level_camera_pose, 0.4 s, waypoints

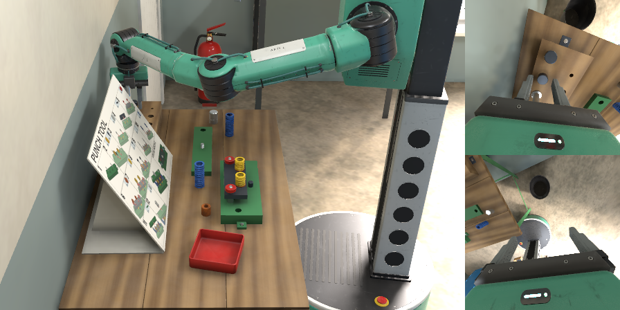R 36 627 2008, 0 100 0, 14 0 99, 110. L -296 885 1684, 1 100 0, 99 -1 16, 40. Base. Camera 962, 1 53 85, 100 -2 0
R509657752500600500514500599110 L426721671501600500599499516040 B500500500

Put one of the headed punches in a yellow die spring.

L426724671500600500599500517040
